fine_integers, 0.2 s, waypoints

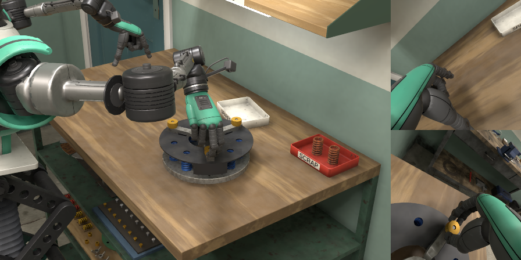R 428 -347 94, -1 0 -100, -21 -98 0, 18, tips 18 29 124, 24 63 125, 6 63 125, -10 43 56, -22 42 51. L 486 155 146, 0 0 -100, -100 0 0, 72, tips 16 13 123, 15 -106 124, 6 -43 74, -10 -40 66, -22 -39 59. Base. Camera -248 -1308 796, 48 73 -48, 83 -55 0
42802,-34694,9425,31207,-3305,-194,1848,1823,2943,12439,2434,6252,12532,602,6331,12523,-986,4308,5602,-2190,4214,5090,48558,15474,14605,22228,-22186,87,7208,1565,1258,12259,1531,-10551,12377,618,-4349,7424,-959,-4031,6642,-2169,-3937,5925,0,0,0

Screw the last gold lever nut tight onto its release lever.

42787,-34607,9587,29584,-10214,-279,348,1685,4348,12038,2280,5503,12308,575,5414,12188,-997,4332,5598,-2154,4215,5079,48513,15489,14630,22219,-22184,99,7215,1564,1250,12260,1566,-10586,12355,619,-4350,7435,-964,-4062,6608,-2153,-3938,5869,-7,-4,0
